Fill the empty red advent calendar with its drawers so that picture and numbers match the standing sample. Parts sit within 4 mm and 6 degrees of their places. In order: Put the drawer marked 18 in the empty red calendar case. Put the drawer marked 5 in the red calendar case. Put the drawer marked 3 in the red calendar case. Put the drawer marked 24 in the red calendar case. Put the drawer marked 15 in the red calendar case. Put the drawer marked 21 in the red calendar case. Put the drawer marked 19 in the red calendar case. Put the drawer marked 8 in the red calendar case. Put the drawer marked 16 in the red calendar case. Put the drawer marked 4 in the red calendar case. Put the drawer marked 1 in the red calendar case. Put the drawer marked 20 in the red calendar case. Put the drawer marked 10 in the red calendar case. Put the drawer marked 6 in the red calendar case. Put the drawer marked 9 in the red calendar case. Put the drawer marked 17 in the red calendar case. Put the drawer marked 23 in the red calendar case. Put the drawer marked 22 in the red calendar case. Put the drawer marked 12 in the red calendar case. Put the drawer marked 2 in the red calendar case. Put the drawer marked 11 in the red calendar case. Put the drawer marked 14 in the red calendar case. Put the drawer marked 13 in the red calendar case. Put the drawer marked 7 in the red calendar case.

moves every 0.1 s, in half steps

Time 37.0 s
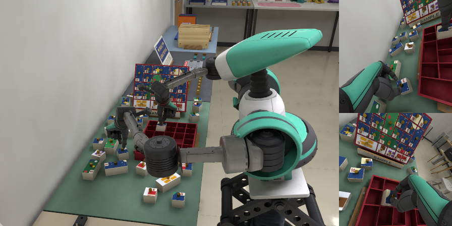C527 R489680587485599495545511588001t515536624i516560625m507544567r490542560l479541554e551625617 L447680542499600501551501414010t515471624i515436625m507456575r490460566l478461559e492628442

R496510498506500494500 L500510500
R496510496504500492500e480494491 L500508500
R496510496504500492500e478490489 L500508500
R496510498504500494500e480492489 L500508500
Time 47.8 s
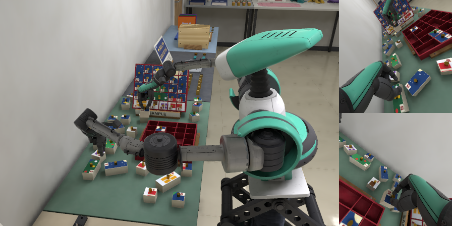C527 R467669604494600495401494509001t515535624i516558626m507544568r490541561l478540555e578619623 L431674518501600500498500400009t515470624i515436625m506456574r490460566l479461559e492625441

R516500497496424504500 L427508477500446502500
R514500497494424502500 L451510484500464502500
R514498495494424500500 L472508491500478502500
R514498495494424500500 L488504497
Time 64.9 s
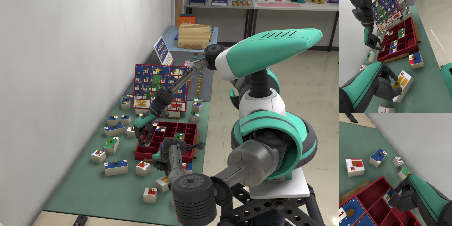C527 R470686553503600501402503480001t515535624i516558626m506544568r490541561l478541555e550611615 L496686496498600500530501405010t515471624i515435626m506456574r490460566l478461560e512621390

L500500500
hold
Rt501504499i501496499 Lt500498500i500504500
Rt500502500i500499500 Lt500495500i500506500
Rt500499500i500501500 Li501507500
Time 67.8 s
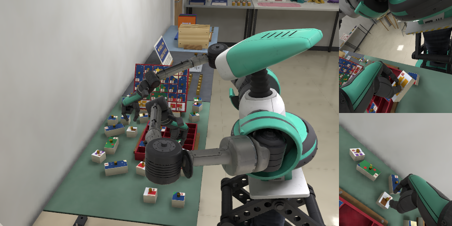C527 R452677586501600500400501507009t515529625i515564625m507543574r490540566l478539560e554610617 L505668517493600497425493434001t515466625i516443626m506456568r490459561l478460555e494618422

L522498543500570504500e484504593
L522498543500570504500e492504594
L522502543500568504500t502493498r500499499e498506596
L520498543502568506500e504500594
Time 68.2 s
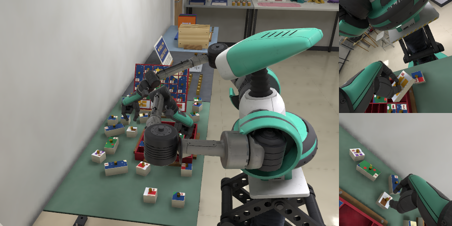C527 R452677586501600500400501507009t515529625i515564625m507543574r490540566l478539560e554610617 L511668528489599501401489487001t515466625i516443626m506456568r490459560l478460555e492618443

L522500543502570506500e510500593
L522498543502570506500e516498591
L520500541502566504500e520496581
L518506535502558504500e523498571
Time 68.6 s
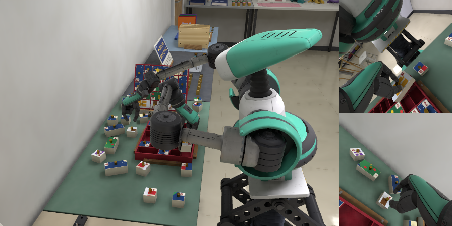C527 R452677586501600500400501507009t515529625i515564625m507543574r490540566l478539560e554610617 L515669537488599508408486536001t515466625i516443626m506456568r490458560l478460555e495618462

L513514527502544504500e520502553
L509522516502528502500e513506531
R500502498 L504524506
L500518502500504500500
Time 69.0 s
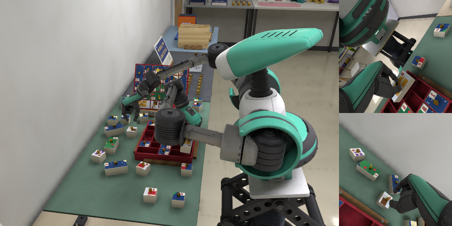C527 R452677586501600500400501507009t515529625i515564625m507543574r490540566l478539560e554610617 L517673541489599511416485552001t515466625i516443626m506456568r490458560l478460555e498620470

hold
hold
hold
L500500498
hold
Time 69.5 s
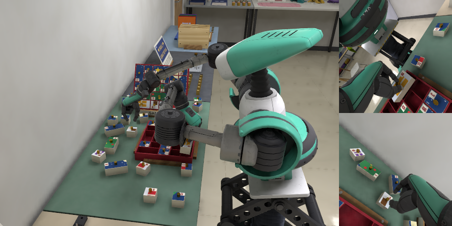C527 R452677586501600500400501507009t515529625i515564625m507543574r490540566l478539560e553610617 L516674541489599511416485552001t515466625i516443626m506456568r490458560l478460555e498620470

hold
Lt501493498i501506499
hold
hold
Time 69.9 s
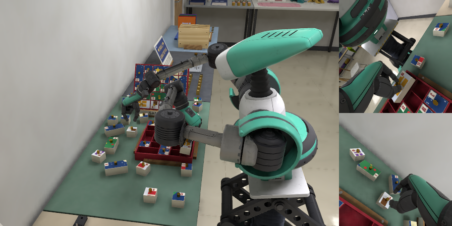C527 R452677586501600500400501507009t515529625i515564625m507543574r490540566l478539560e553610617 L516674541489599511416485552001t515465625i516443627m506456568r490458560l478460555e498620470

R500502500 L502504500500498502500
R500506500 L504508498500494506500
R500508500 L504510496502494506500
R500508500 L504506494502496504500
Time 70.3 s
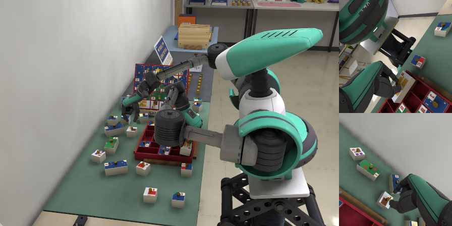C527 R452678586501600500400501507009t515529625i515564625m507543574r490540566l478539560e553610617 L517675540485598511415482550001t515465625i516443627m506456568r490458560l478460555e498620469

R500510500 L506504492
R500510500 L504504494
R500508500498500500500 L502508498
R500508500 L500510500
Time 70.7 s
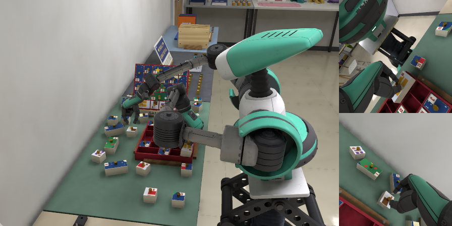C527 R452680586501600500400501506009t515529625i515564625m507543574r490540566l478539560e553611617 L518677539485598511415481549001t515465625i516443627m506456568r490458560l478460555e497621468

R500508500 L500510500498500500500
R500508500 L498510502496500498500
R502508500 L498510504496500496500
R502508500 L498510502496500494500
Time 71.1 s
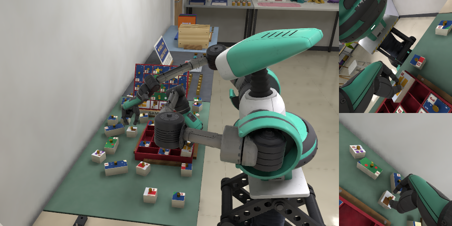C527 R452682586501600499400501507009t515529625i515564625m507543574r490540566l478539560e553611617 L517679540486599509415484549001t515465625i516443627m506456568r490458560l478460555e498623469

R500508500 L498510502494500494500
R500508500 L496512502494500496500
R500496500 L502496498504500504500
hold
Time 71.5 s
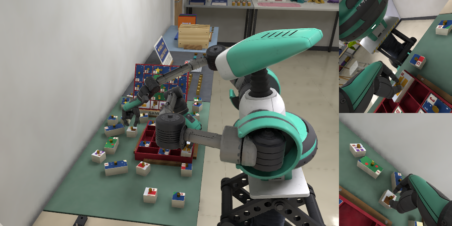C527 R452684586501600499400501507009t515529625i515564625m507543574r490540566l478539560e552612617 L517680540488599507414486550001t516466625i516443627m506456568r490458560l478460555e498624470

hold
hold
hold
hold
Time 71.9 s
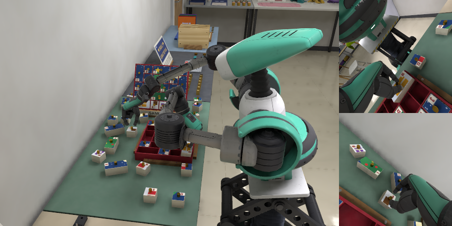C527 R452683586501600499400501507009t515529625i515564625m507543574r490540566l478539560e553612617 L517680540487599509414484549001t516466625i516443627m506456568r490458560l478460555e498623469

L498500500498500498500
L496504502494500496500t500494499i501507498
L496508504492500494500
L496508506492502492500
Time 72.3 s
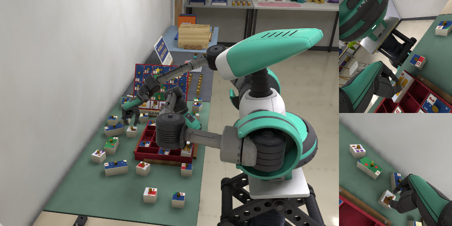C527 R452683586501600499400501507009t515529625i515564625m507543574r490540566l478539560e553612617 L517681540490599505414489550001t515466625i516443627m506456568r490458560l478460555e499624472

L496510504494502494500
L496510502496500498500
L498510502496500498500
L498510502
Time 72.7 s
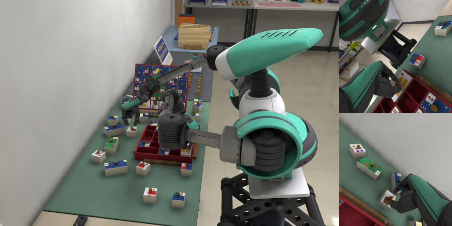C527 R452683586501600499400501507009t515529625i515564625m507543574r490540566l478539560e553612617 L516683541494600501414494551001t515466625i516443627m506456568r490458560l478460555e500626474

L498510502498500498500
L498510500498500498500
L500508500498500498500
hold
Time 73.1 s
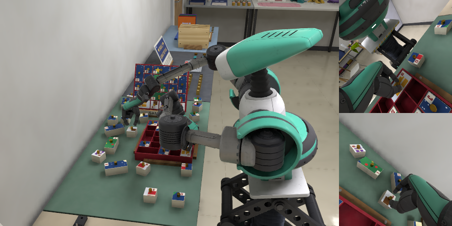C527 R452683586501600499400501507009t515529625i515564625m507543574r490540566l478539560e553612617 L516685541496600500414496551001t515466625i516443627m506456568r490458560l478460555e501628475

L500500500
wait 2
R500502500
R500506498
R500512498
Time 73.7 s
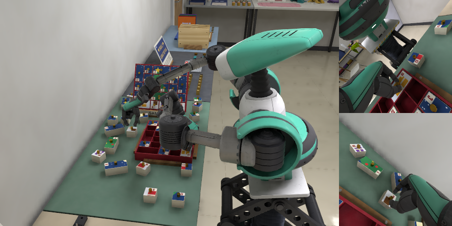C527 R452684586501600499400501507009t515529625i515564625m507543574r490540566l478539560e552612617 L516685541496600500414496551001t515466625i516443627m506456568r490458560l478460555e501628476

R500516500502500500500
R500516500
R500514500
R500508500
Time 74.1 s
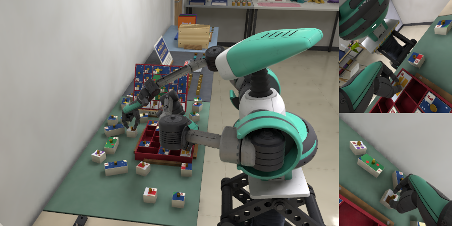C527 R452687586501600500400501507009t515529625i515564625m507543574r490540566l478539560e551613616 L516685541496600500414496551001t515466625i516443627m506456568r490458560l478460555e501628475

hold
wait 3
Rt500505499i500497500 Lt500495499i501504499
Rt500506499i500496500 Lt500499500i500501500
Rt500505500i500495500 Lt500501500i500499500
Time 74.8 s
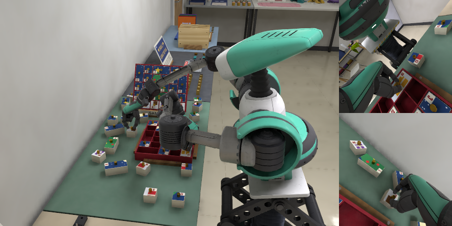C527 R452687586501600500400501507005t515533624i515562625m507543574r490540566l478539560e551613616 L516685541496600500414496551002t515466625i516443627m506456568r490458560l478460555e501628475

Rt500504500i500495500 Lt500502500i500499500
Rt500503500i501495500 Lt500502500i500498500
Rt500501499i500498499 Lt500503500i499497500
Rt501504498i501495498m500500498r500501498l501501498 Lt500506499i499491499m500500502r500500501l500500501
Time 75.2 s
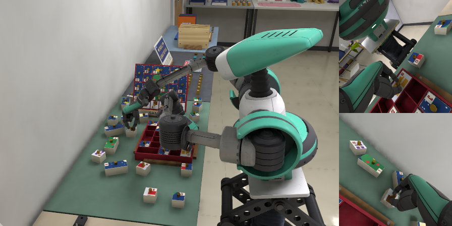C527 R452687586501600500400501507001t515535625i516559626m507543574r490540566l478539560e551613616 L516685541496600500414496551005t515469625i516442627m506456568r490458560l478460555e501628476

Ri501496498m500500497r500500497l501500497 Lt500504499i499490498m500501503r500500502l500501502
Rt501506499i501496499m500500497r500500497l501500497 Lt500501499m500501504r500500503l501502503
Rm500500497r500500497l500500498 Lt500499500i499498500m500501503l501501503
Rt500505499m500500497l500501498 L500494500i500502501m500500502r500500502
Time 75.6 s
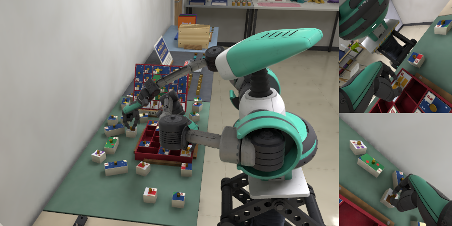C527 R452687586501600500400501507000t515536624i516559625m507543571r490540562l479539556e551613616 L516685541496600500414496551012t515472624i515432625m506457572r490459563l479461558e501628476

Ri500495499m500500497r500501498 L500480500t500499500m500499502r500500502
R500496500 L498464500500496500500i500503500l500500501
R502484500 L494452498500488500500r500501501e492474490
R502466500 L488450491500478500500m500500501r500501501
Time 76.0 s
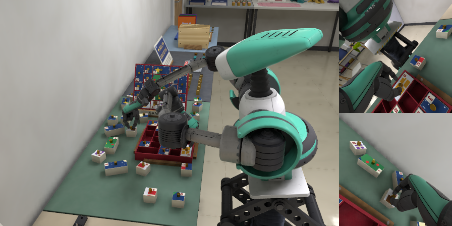C527 R452687586501600500400501507000t515536624i516559626m507543568r490541561l479540555e552613616 L515680541496600500413496549010t515471624i515435626m506456574r490459565l479461559e500625474

R500448500 L479464487500460498500
R502440498500498500500 L469482483500442498500
R506438496500490500500 L461494478500432500500e473500427
R518448493500476498500 L459498476500428500500e476498419
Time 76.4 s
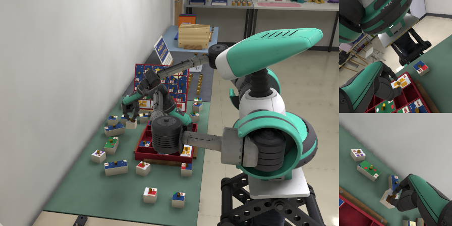C527 R453676586501600500400501505000t515536624i516559626m507543568r490541561l479540555e555610617 L510674538496600498401497517010t515471624i515435626m506457574r490460566l479461559e495623463

R533466485502458498500 L459498476502426498500e478500413
R543484482502442498500 L459498476502426498500e484500411
R549494478502432498500 L459500476502426500500e490498413
R553498476504426498500 L459500476502426500500e496494416
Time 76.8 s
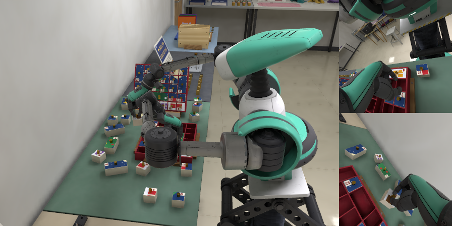C527 R460669583501600502404502471000t515536624i516559626m507543568r490541561l479540555e562612620 L501673533498600498407498462010t515471624i515435626m506457574r490460566l479461559e492623444

R557502477504424498500 L461500476500426500500e502492418
R557500477504424498500 L461498476500426500500e505486424
R557500477504426498500 L461500476502426500500e509480426
R557502475504426498500 L461500476502426500500e513476433
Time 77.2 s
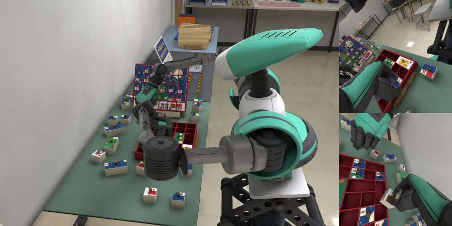C527 R473669578500600506440505420000t515536624i516559626m507543568r490541561l479540555e565614621 L491673527499600498448498415010t515471624i515435626m506457574r490460566l479461559e493620427

R557500475504424498500 L461498478502426500500e515470443
R557500477504424500500 L461498478502426500500e516462451
R557502477504424500500 L461500476500426500500e516460461
R557500477504424500500 L461498478500424502500
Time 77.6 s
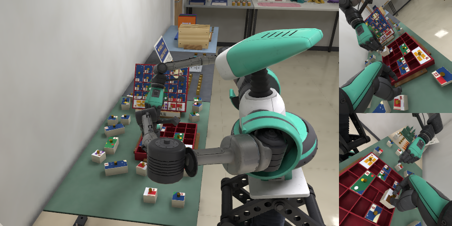C527 R486669573495600508492507401000t515536624i516559626m507543568r490541561l479540555e565614621 L482673522500600499501499400010t515471624i515435626m506457574r490460566l479461559e496613417

R557502477504424500500 L461500478500424502500
R557502477502426500500 L463502478502426500500
R557502477502426502500e490492498 L465508480500432500500
R557502479502424502500e486488495 L469510483500440502500
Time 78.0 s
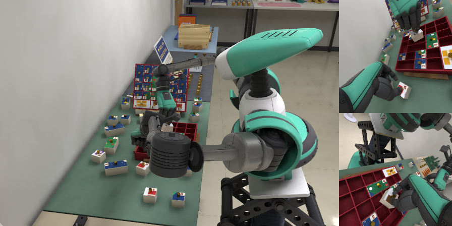C527 R498669567489599505546509412000t515536624i516559626m507543568r490541561l479540555e563614620 L474674517500600500552500415010t515471624i515435626m506457574r490460566l479461559e498606414

R557500479502424502500 L478510489500456502500
R557500479502424502500 L486508493500474500500
R557500479502426504500
R555502478502428502500 L500500498
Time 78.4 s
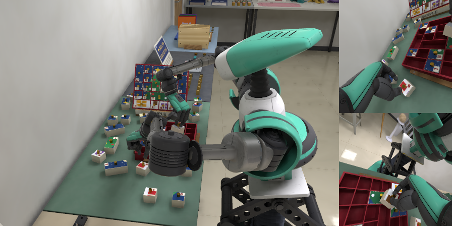C527 R510669563485599498586512450000t515536624i516559626m507543568r490541561l479540555e561613620 L470676516500600501569501428010t515471624i515435626m506457574r490460566l479461559e498607415

R551504480500432502500
R545510482500440502500e488494495
R531518487500458502500e490494496 L500500500500498500500
R518522493500476500500
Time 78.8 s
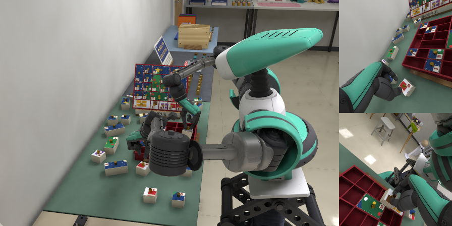C527 R519671559485599492598514488000t515536624i516559626m507543568r490541561l479540555e559613619 L471676516499600501569501428010t515471624i515435626m506457574r490460566l479461559e498607415

R508522498500490500500
R502516500
R500508500
hold
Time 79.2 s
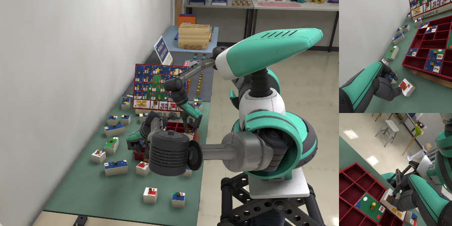C527 R520675559486598490599514495000t515536624i516559626m507543568r490541561l479540555e559614619 L471676516499600501570501429010t515471624i515435626m506457574r490460566l479461559e498607415

hold
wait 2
R500502500 L500500500
R500506500 L500504500
R500508500502500498500 L502508500
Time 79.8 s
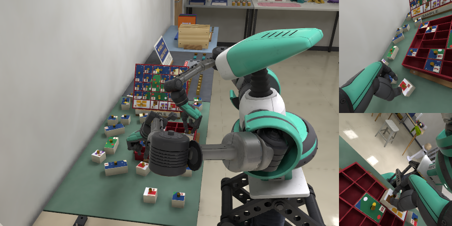C527 R520676559486598490599514495000t515536624i516559626m507543568r490541561l479540555e559614619 L471676516499600501570501429010t515471624i515435626m506457574r490460566l479461559e498607415

R502508500 L502510500
R506506502 L500508500
R508506504 L500508500
R506506504 L502508500
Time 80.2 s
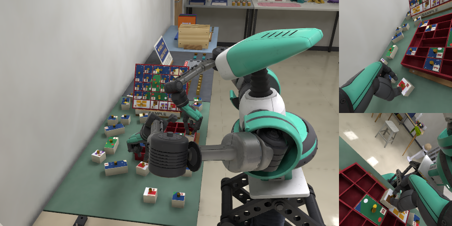C527 R521678559486599491599513495000t515536624i516559626m507543568r490541561l479540555e559614619 L471678516499600501570501429010t515471624i515435626m506457574r490460566l479461559e497608415

R502508500 L502508500
R498510498 L500510500
R496512498502502498500 L500510500
R496510498504500496500 L500508500
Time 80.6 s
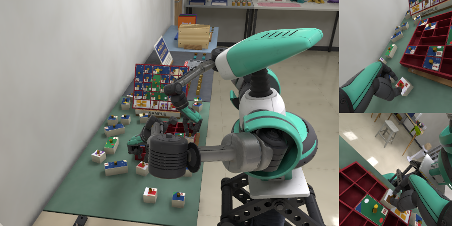C527 R521680559487599492599513495000t515536624i516559626m507543568r490541561l479540555e558615619 L471680516499600501570501429010t515471624i515435626m506457574r490460566l479461559e497609416

R498510498506500494500 L500508500
R498510498506500492500 L500508500
R496512498504500492500 L500508500
R502496502498500502500 L500496500
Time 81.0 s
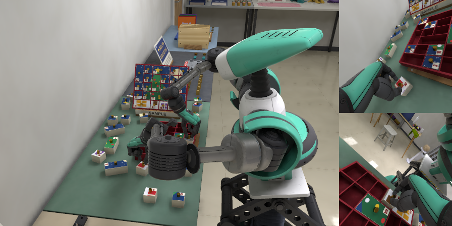C527 R520682559492600496600508495001t515535624i516558626m507543568r490541561l479540555e553615617 L471682516500600501570501429010t515471624i515435626m506457574r490460566l479461559e497610416

hold
hold
L502500500
hold
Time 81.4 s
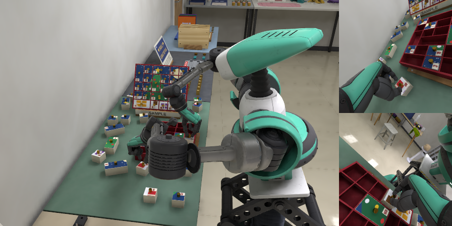C527 R520681559490599494599510495001t515535624i516558626m507543568r490541561l479540555e555615618 L471682516499600501570501429010t515471624i515435626m506457574r490460566l479461559e497610416

hold
R500500498
R498504496504500496500
R494508494506500490500
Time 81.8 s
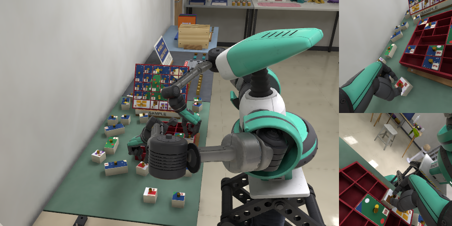C527 R520682559492600496600508495001t515535624i516558626m507543568r490541561l479540555e554615618 L471681516499600501570501429010t515471624i515435626m506457574r490460566l479461559e497610416

R494510494506500490500
R496510496506500492500
R498510498504500494500
R498510498502500496500
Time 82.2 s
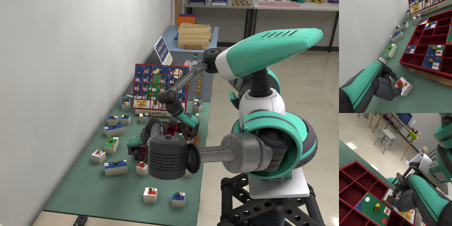C527 R519684558497600500600503496001t515535624i516558626m507543568r490541561l479540555e548615615 L471682516499600501570501429010t515471624i515435626m506457574r490460566l479461559e497610416

R498510498502500498500
R498510498502500498500
R498510498502500496500
R498506498502500498500
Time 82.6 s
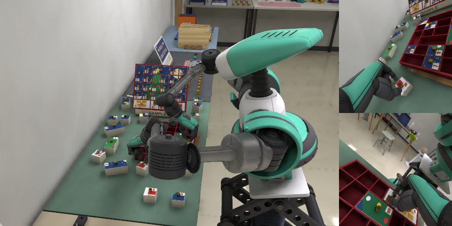C527 R519686558500600502600500496001t515535624i516558626m507543568r490541561l479540555e546616614 L471682516499600501570501429010t515471624i515435626m506457574r490460566l479461559e497610416

hold
hold
L500504500
L500508500498500502500
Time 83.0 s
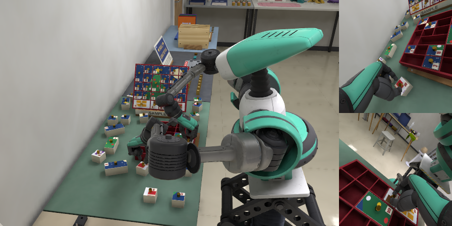C527 R519686558499600502600501496001t515535624i516558626m507543568r490541561l479540555e546616614 L471682516499600500570501429010t515471624i515435626m506457574r490460566l479461559e497610416

L500512500
L500516500
L500516500
L500512500
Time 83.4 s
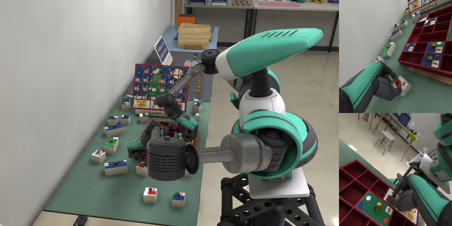C527 R519686558500600502600501496001t515535624i516558626m507543568r490541561l479540555e546616614 L471685516499600500570501429010t515471624i515435626m506457574r490460566l479461559e496612417

hold
hold
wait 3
Rt500502499i500498499 Lt500495500i501506500
Rt500499500i500499500
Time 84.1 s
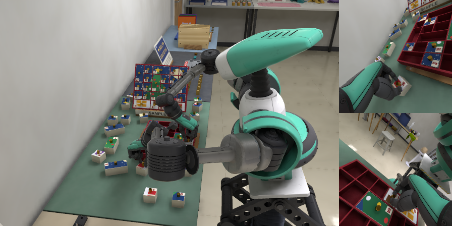C527 R519686558499600502600501496001t515535624i516558625m507543568r490541561l479540555e546616614 L471686516499600500570501429006t515469624i516438626m506457574r490460566l479461559e496612417

Ri500501500 Lt500495500i501506500
Rt500499500i500502500 Lt500495500i501506500
Rt500498500i500503500 Lt500495500i500503500
Rt500497500i499504500 Lt500497499i500505498m500500499
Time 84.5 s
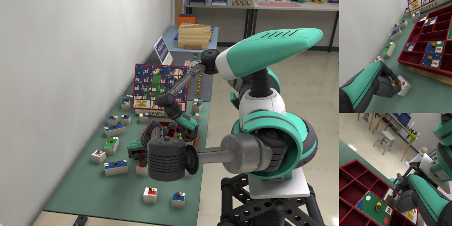C527 R519686557499600502600501496003t515533624i516559625m507543568r490541561l479540555e546616614 L471686516499600500570501429001t515466625i516442627m506457574r490460566l479461559e496612417

Rt500496500i499506500m500500502r500500502l500500502 Lt500496498i500506498m500500497r500500498l500499498
Ri499506500m500499503l500499502 Lr500500497l501500497
Ri499506500m500499503r500500503l500499503 Li501504498m500500497r500500497l501500497
Rm500500502 Lm500500497r500500497l500500498
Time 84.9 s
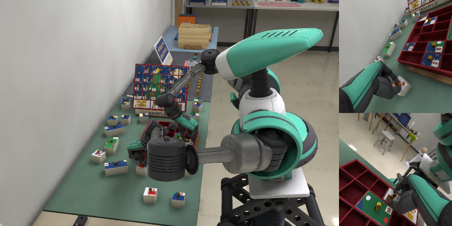C527 R519686557499600502600501496009t515529624i515565625m507543571r490541563l478539557e546616614 L471686516499600500570501429002t515466624i516443626m506456571r490460563l479461557e496612417

R500490500m500500502r500500502l500500502
R500476500t500504499i500498500m499501502
R496460504500506500500t500505499i501495499m499501499r500500499l501500499 L500492500m500500498r500499499l500499499
R490448510500514500500m500500498r500500497l501500497 L500478500
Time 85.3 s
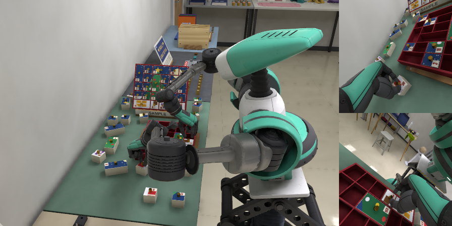C527 R518680558500600502600501493006t515533624i516564625m506543572r490541564l479539558e547615614 L470685516499600500570501429001t515466624i516442625m506456568r490459561l478460555e496612417

R477452519500528500500t500498500i500501500m500500502r500500502l500500501e518484507 L500460500
R461472530500546498500t500501500i500499500m500500502r500500501l500500501e520492509 L500444500
R446488542500562498500m500501499r500500499l500500499e520500509 L506438506500504500500
R440496547500570500500m500500497r500500497 L515440517500510500500
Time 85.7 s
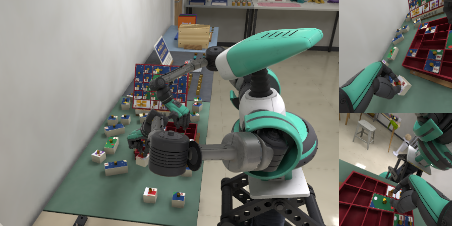C527 R509674565501600502590500456004t515534623i516563624m506544572r490541563l479539557e551613616 L471673517498600500569501427001t515466624i516442625m506456568r490459560l478460555e498607415

R438500549500572502500t500496501i500501501m500500502r500500502l500500501 L530452537500522502500
R436500549500572502500i499502501m500500502r500500502 L549474560500534504500e492480538
R436500549500574500500m500500502r500500502 L565488579500544506500
R438500549500574500500m500500501r500500501 L572496589500550508500
